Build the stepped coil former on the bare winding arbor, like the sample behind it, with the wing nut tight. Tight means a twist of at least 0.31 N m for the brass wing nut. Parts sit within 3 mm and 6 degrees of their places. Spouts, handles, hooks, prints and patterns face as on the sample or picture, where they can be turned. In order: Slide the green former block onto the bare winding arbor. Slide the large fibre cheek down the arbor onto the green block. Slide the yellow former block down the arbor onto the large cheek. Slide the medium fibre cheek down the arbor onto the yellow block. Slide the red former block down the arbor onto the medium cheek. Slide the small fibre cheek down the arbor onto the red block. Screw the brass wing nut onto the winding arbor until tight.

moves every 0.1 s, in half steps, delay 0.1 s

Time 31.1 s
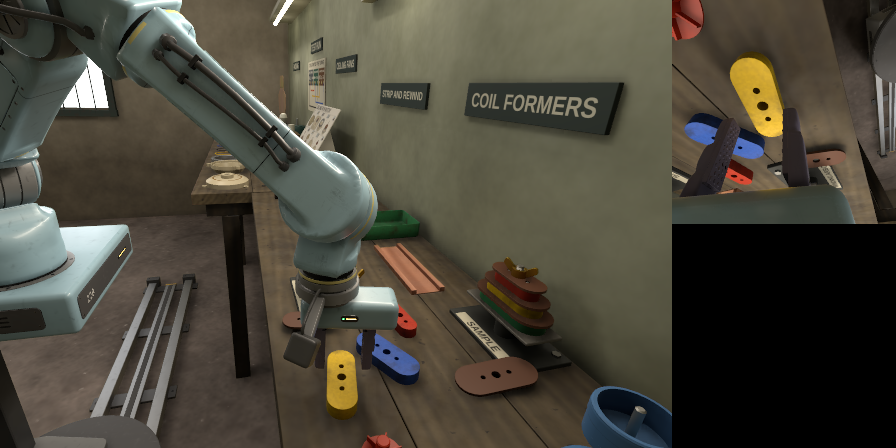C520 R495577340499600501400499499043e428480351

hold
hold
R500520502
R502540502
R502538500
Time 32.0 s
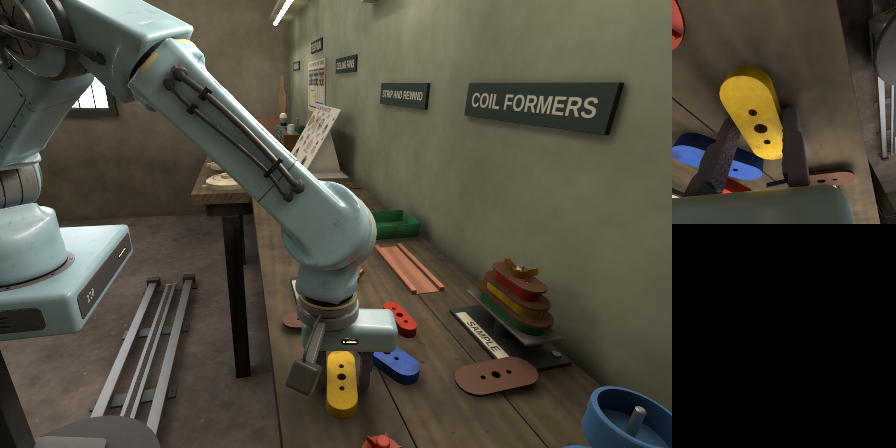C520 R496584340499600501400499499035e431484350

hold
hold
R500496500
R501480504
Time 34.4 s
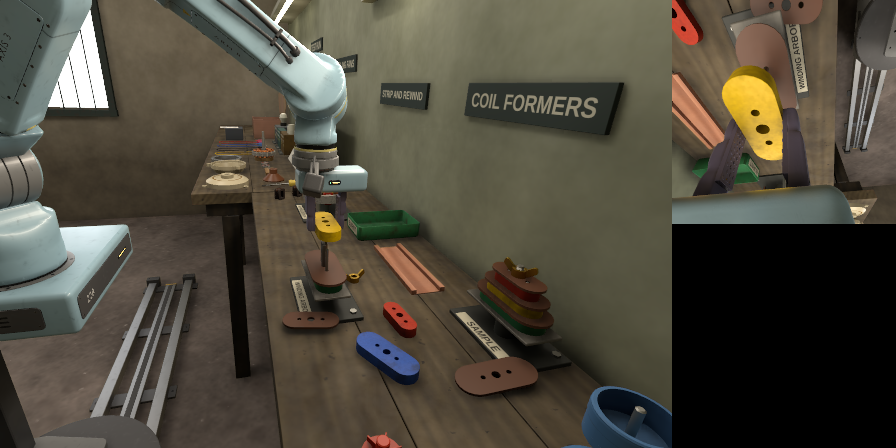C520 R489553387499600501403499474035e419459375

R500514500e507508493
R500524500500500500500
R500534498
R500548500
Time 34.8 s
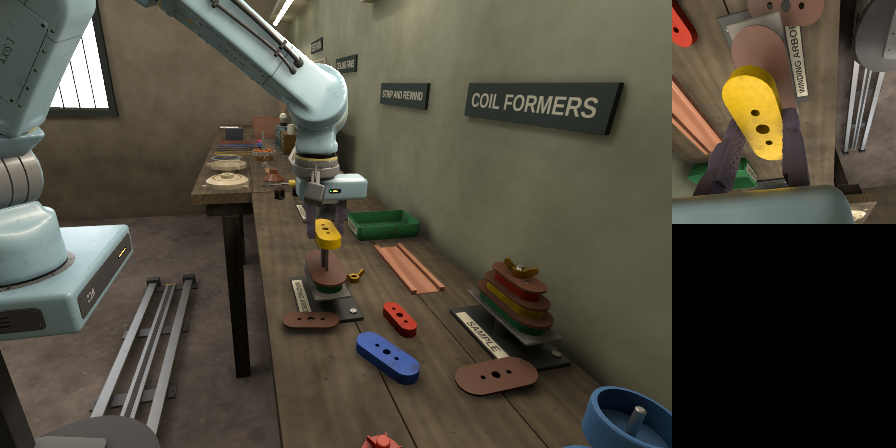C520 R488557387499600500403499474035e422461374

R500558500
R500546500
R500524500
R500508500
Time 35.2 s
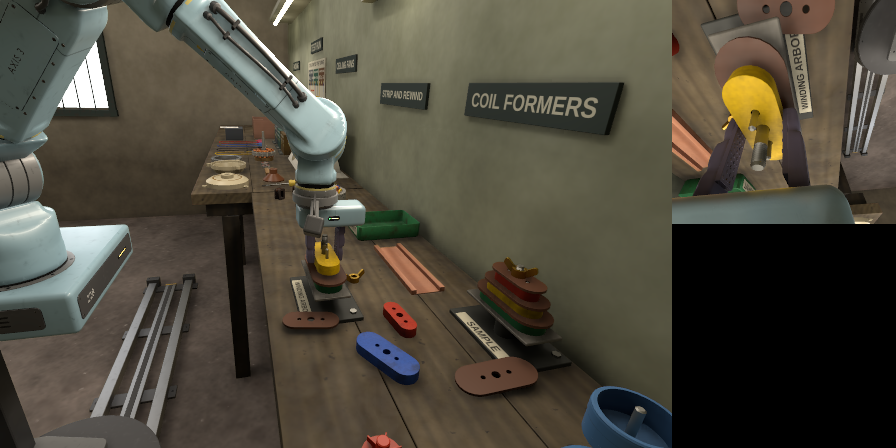C520 R488567387498600500403499474035e426465373

hold
hold
hold
R500500500500500500510
R500500500500500500509
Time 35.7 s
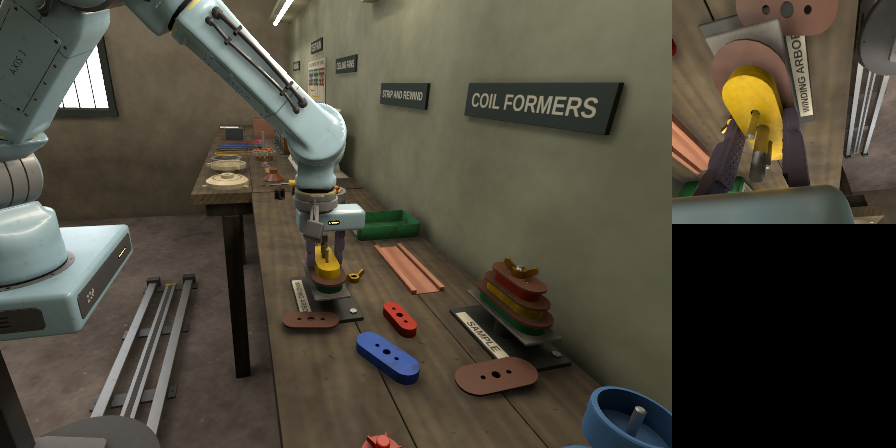C520 R488568387499600500403499474035e426466373

hold
hold
R498496500
R496492501
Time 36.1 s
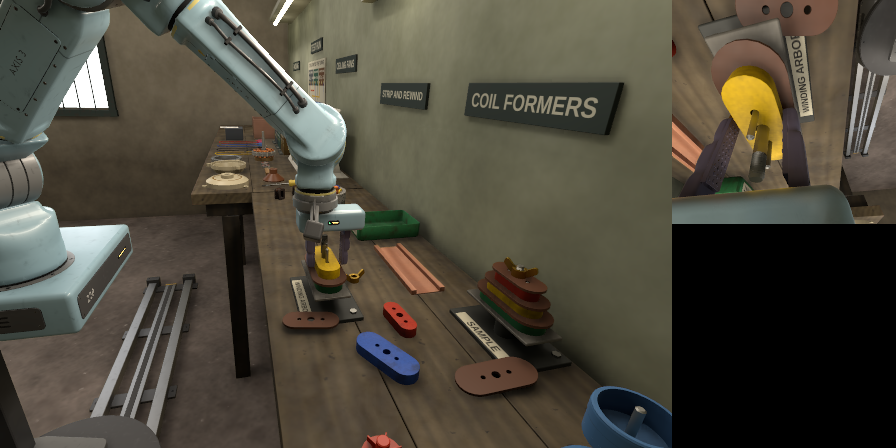C520 R488568387499600500403499474044e426465373

R496472501500504500500
R500442500500510498500
R507420495501522494500
R518408487503536490500
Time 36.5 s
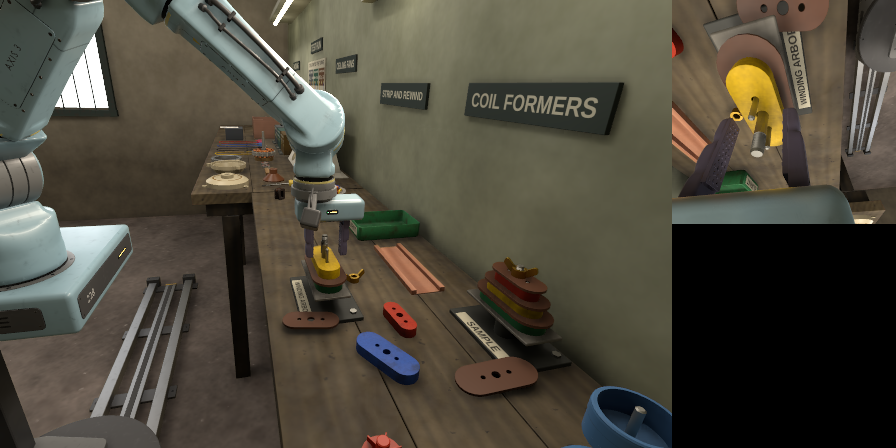C520 R488559387500600500402500479044e420460374

R539428474507548489511
R561470459508554487500
R577510447508556487500
R577528447509558489500
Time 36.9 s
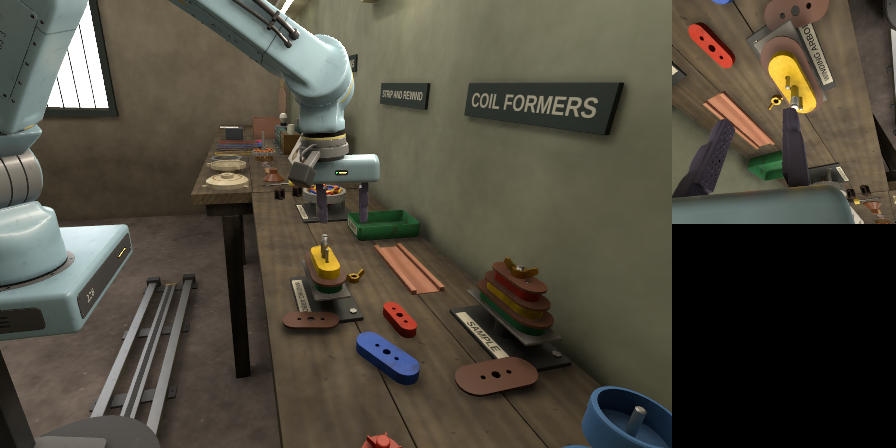C520 R498548380510599503402509516055e421461373

R576534449512558486500
R576536449514558486500
R575536447514560486500
R576536449516558488500
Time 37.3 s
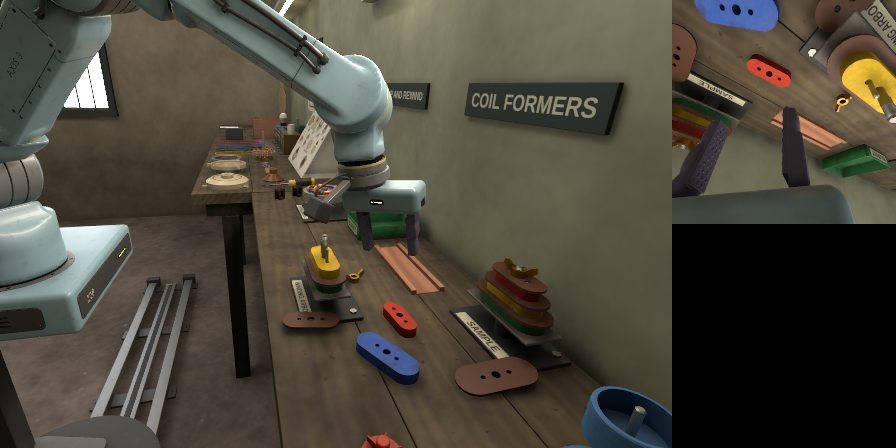C520 R515554369520598506419513557055e431472369

R576538449518558487500
R576542449518556487500
R572550452521552489500
R568560454521550489500
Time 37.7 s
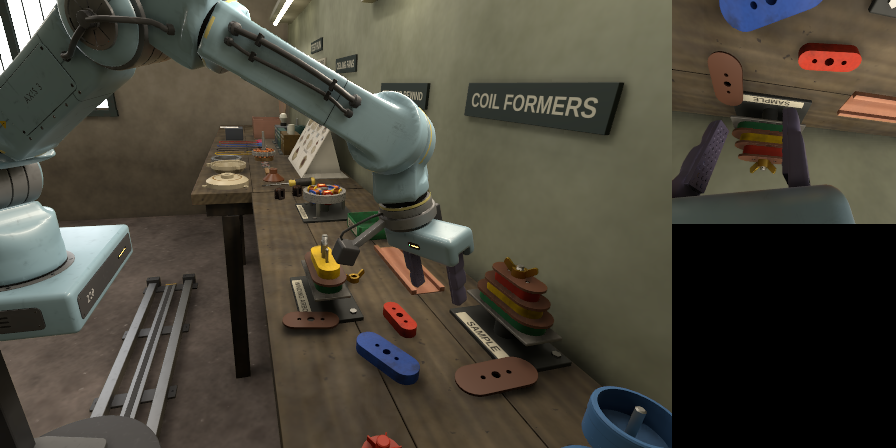C520 R531563358531595508451509587055e440488365

R557562460517542492500
R545554474513530494500
R528538484509518495500
R515524490506510497500
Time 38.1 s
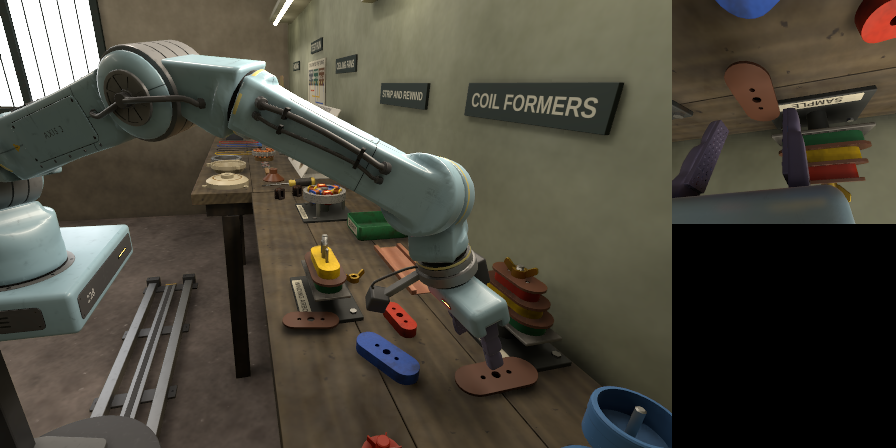C520 R542575350538592509477499597055e446504363

R505510495502506500500
R502504500500502500500
hold
hold
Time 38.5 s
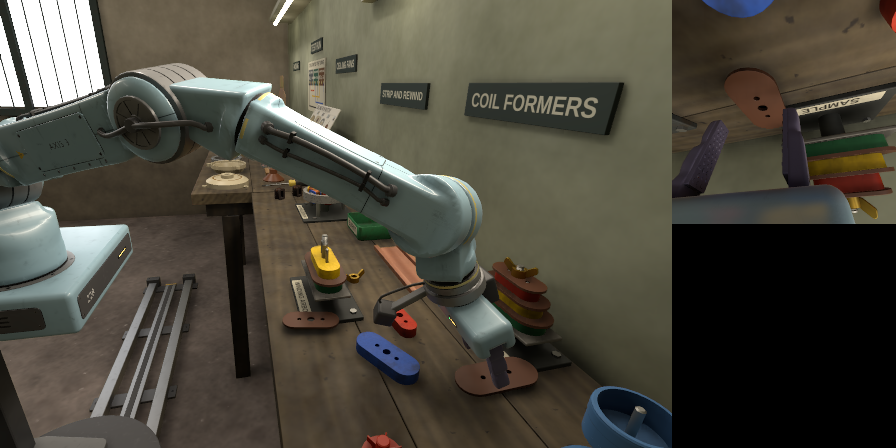C520 R543577350539592510481498598055e447506362

hold
R510520501
R519540503
R519540503
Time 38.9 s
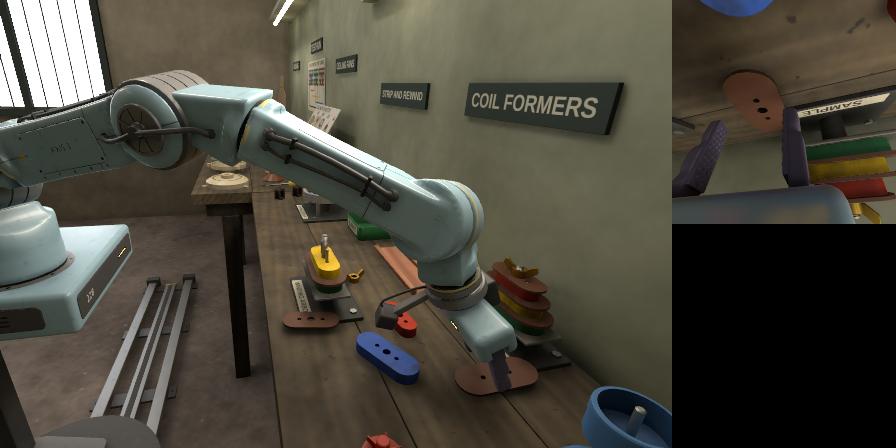C520 R544580350539592510481498598055e447508363

R510520501500500498460
R504506499500500498460
R502504500500500500460
R500502500500500500490
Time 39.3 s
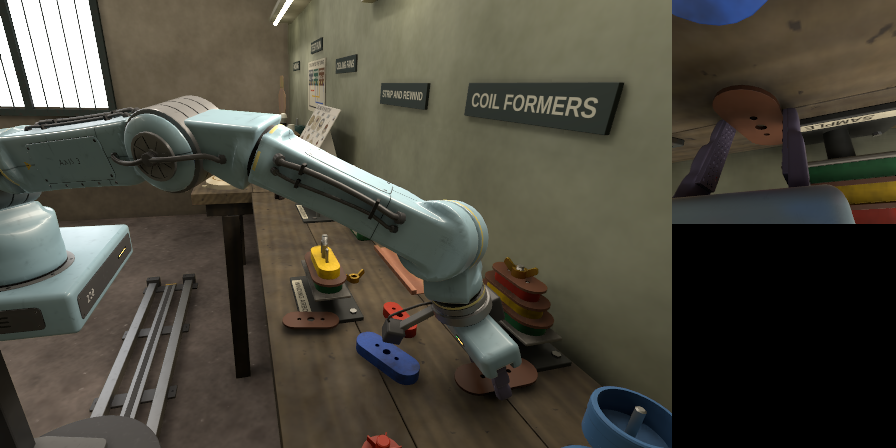C520 R547584350540591509480498598047e450515363

R500502500500500500490
R500502500500500500490
R498500500
R484490502
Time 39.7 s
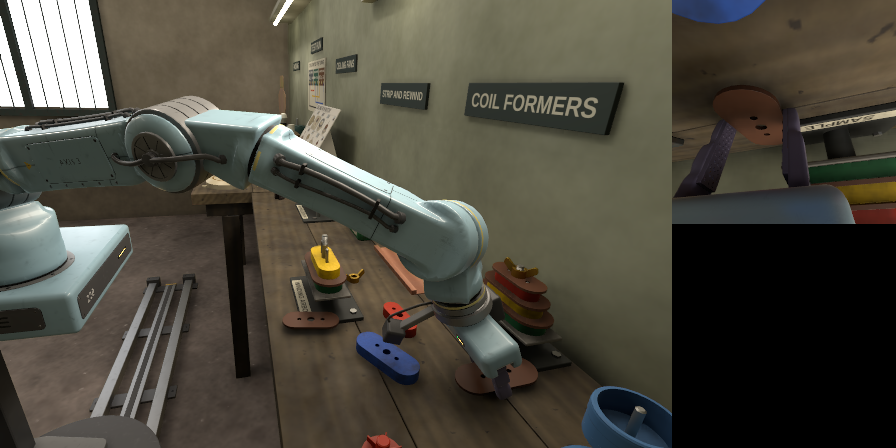C520 R546584350540591509480499598046e449515363

R469474506502506502500
R450454521503522508500
R439444539506540511500
R434440551506552513500
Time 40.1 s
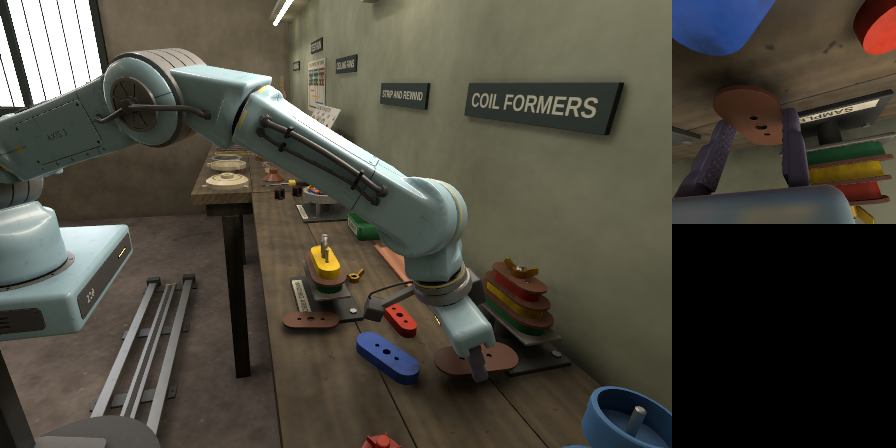C520 R539577353538592507491496600046e446502364

R437442555504558516500
R443446556504562516500
R445446558504564514500
R445446554501564510500
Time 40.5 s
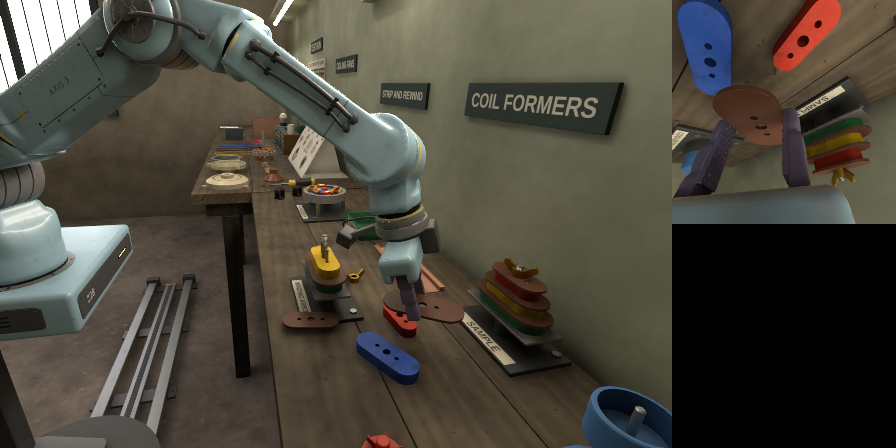C520 R524564366527596494541494591046e438478385

R445448556499566508500
R443448558497566506500
R444450560495566505500
R438460563494564503500
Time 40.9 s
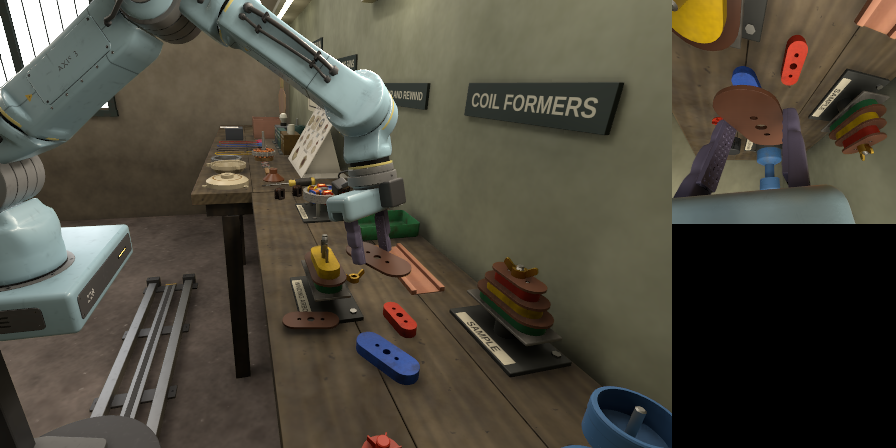C520 R512553378517597481579498562046e431468405

R435474568494560501500
R443496556494548499500
R457514542494534499500
R475518526496520501500
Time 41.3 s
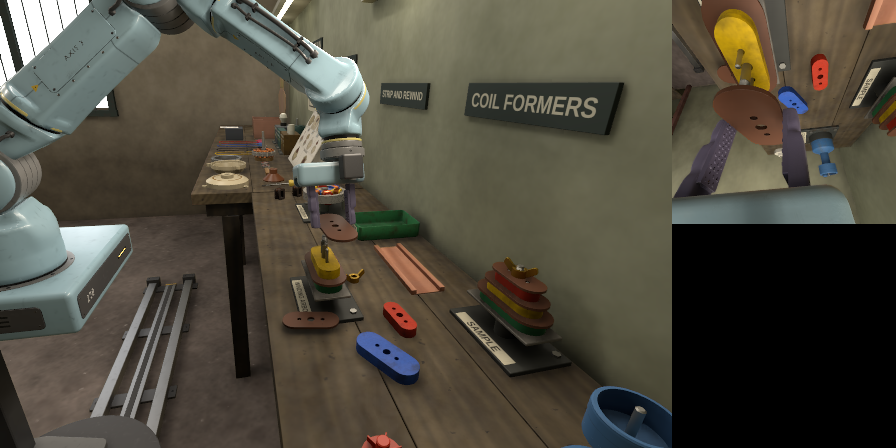C520 R500551389509596472595500530046e424465420

R486512514498510500500
R495506505
hold
R500500502
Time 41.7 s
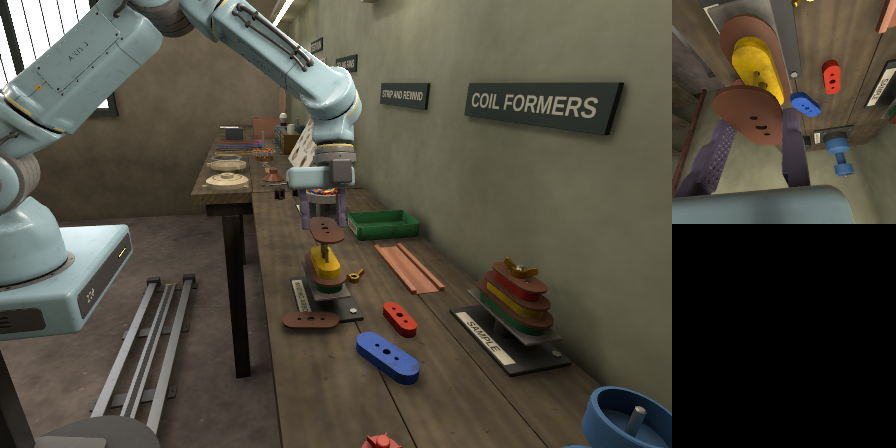C520 R498553391508595471597500526046e424465422

hold
hold
R500506500498500502500
R500512500
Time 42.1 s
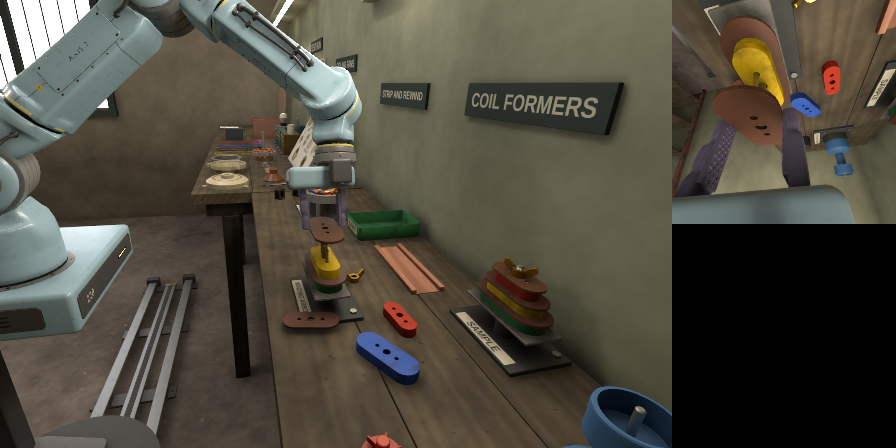C520 R498553391507595471597500526046e424465422

R500514502498498502500
R500514500
R500522500
R500530500
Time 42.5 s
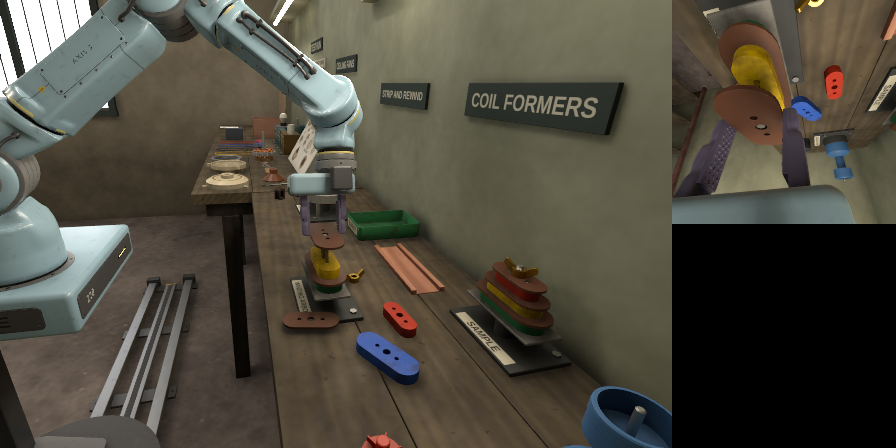C520 R498556391506595470596502527046e425467423

R500532500
R500532500
R500526500
R500518502
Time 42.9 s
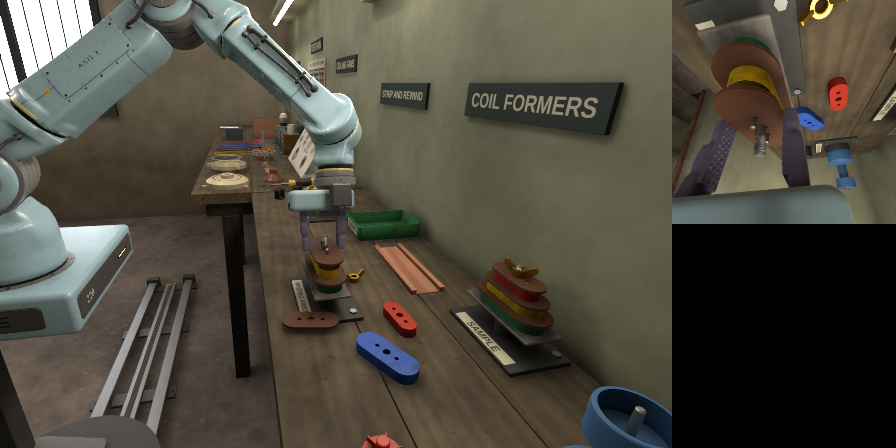C520 R498563391506595470596502527046e428470424

R500510502
R500504500
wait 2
R500500500500500500510
R500500500500500500509
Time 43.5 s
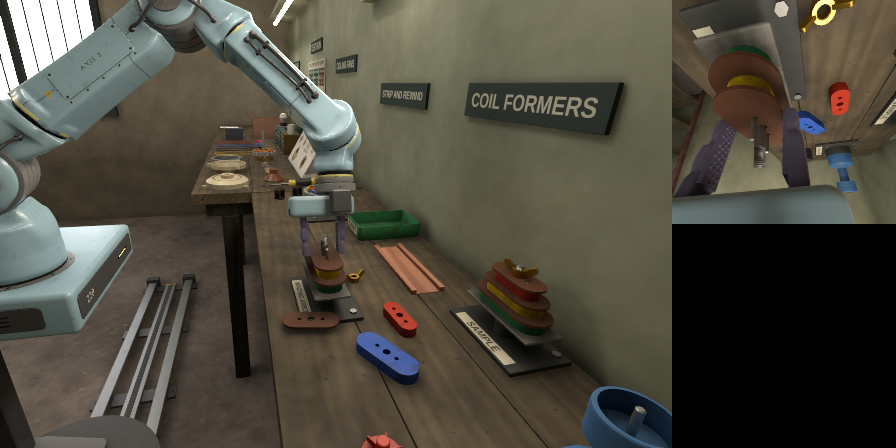C520 R498565391506595470596502527046e428471424

hold
hold
R502498500
R502492502
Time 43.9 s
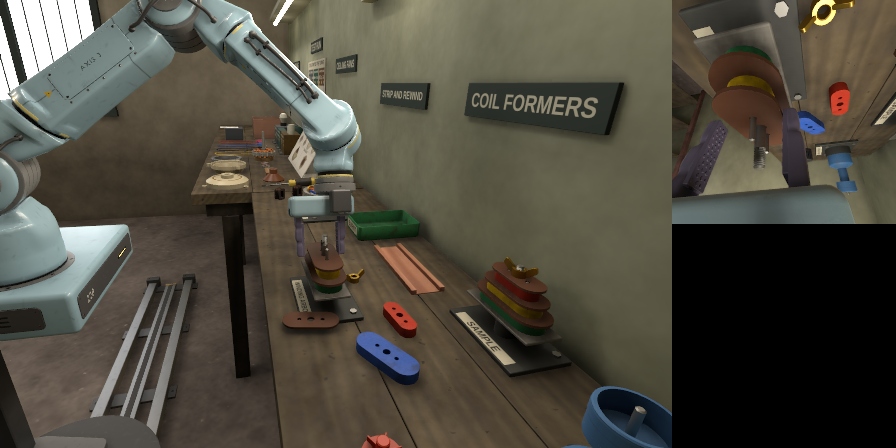C520 R498565391506595470596502527056e428471424

R504472499502500500500
R508440497504500501500
R526428484508498503480
R560446464515494504500
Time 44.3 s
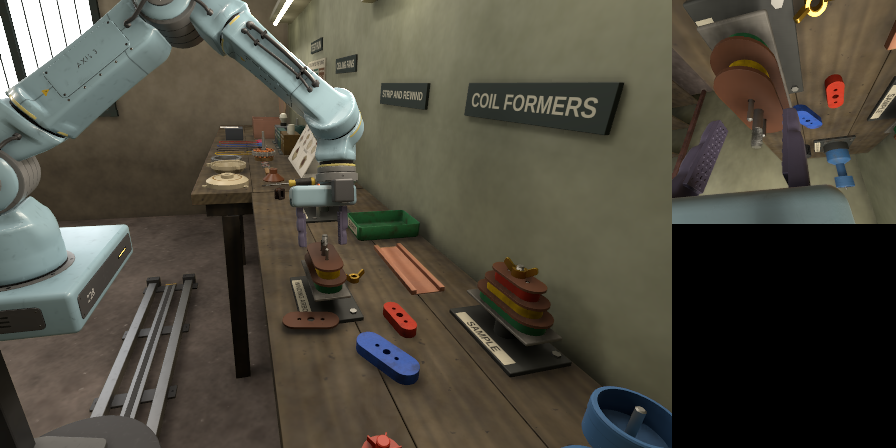C520 R499556391506596472596502527056e427467420

R583484446519492507500
R591526439521492507500
R584564448523492505500
R567594458523492505500
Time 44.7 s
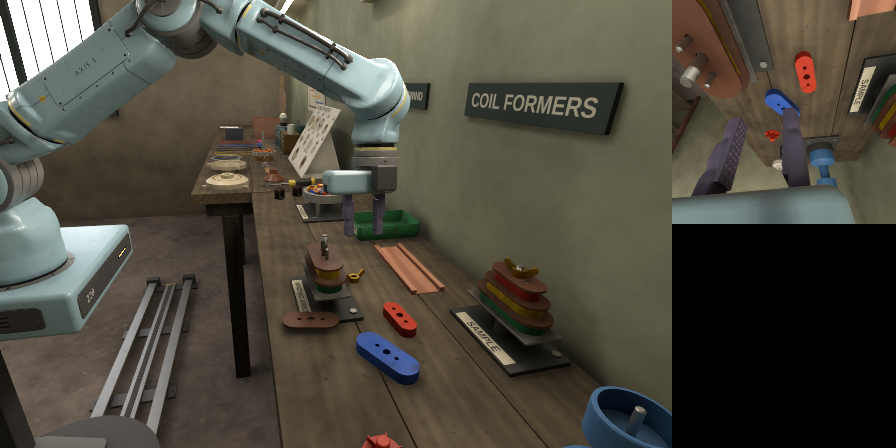C520 R514553381503599484595503531036e437477407

R549600471519492505500
R532586481514494502500
R519560489510496501500
R509534495
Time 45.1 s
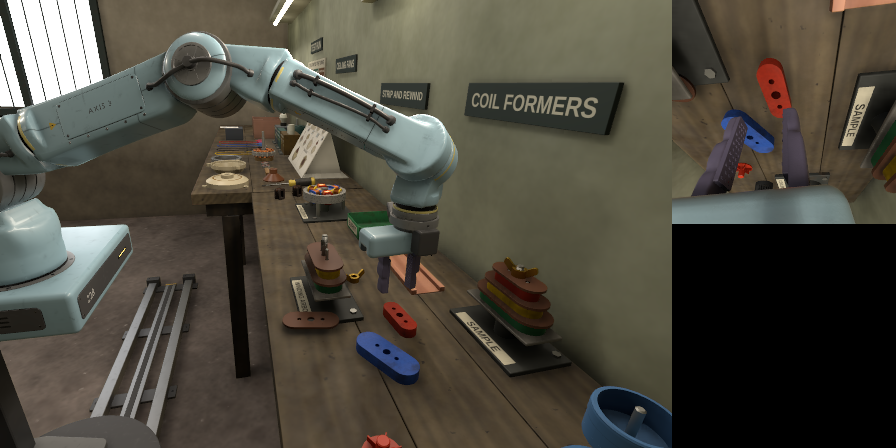C520 R526574374499600499593501537036e450500392

R504520497
hold
hold
hold
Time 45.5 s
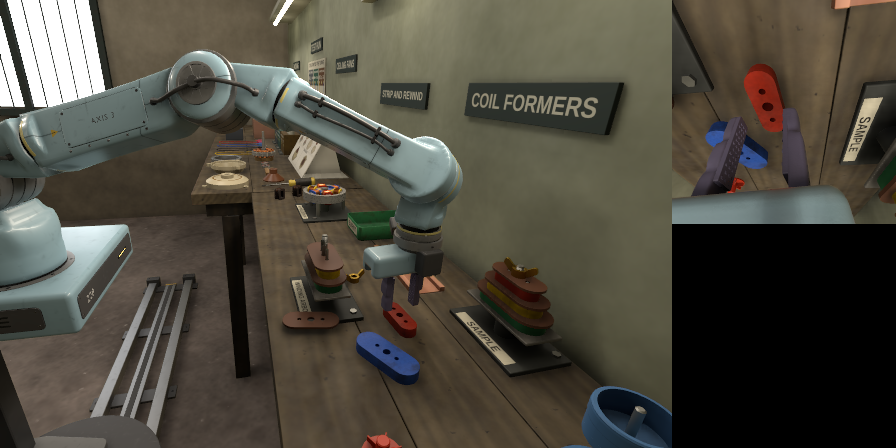C520 R527577374499600500593501537036e451501392

R500522500
R500542500502500500500
R498540500
R498522498500500500464
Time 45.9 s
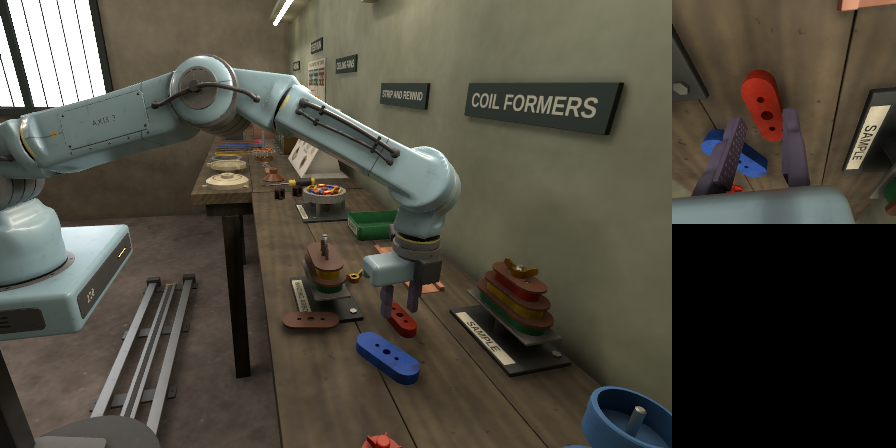C520 R527583374499600501593500537036e452504391

hold
hold
hold
hold
